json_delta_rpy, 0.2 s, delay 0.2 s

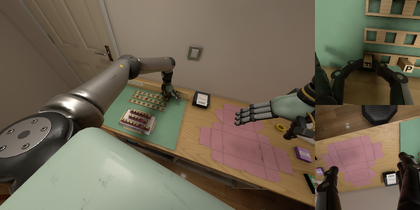R 436 -213 375, 0 0 -100, 0 100 0, 126, tips 0 -75 145, 23 74 147, 0 74 147, -23 74 147. L 674 236 53, 1 -8 -100, -14 99 -8, 15, tips 0 18 145, 23 -103 129, 0 -15 147, -23 -99 132. Base. Head 28 53. Camera 122 35 712, 53 28 -80, 47 -88 0

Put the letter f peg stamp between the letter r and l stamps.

{"left": {"position": {"x": 0.5, "y": 0.5, "z": 12.9}, "grip": 0.00, "index": {"index_x": 0.0, "index_y": 3.1, "index_z": 2.5}, "ring": {"ring_x": 0.0, "ring_y": 5.6, "ring_z": 3.5}}}
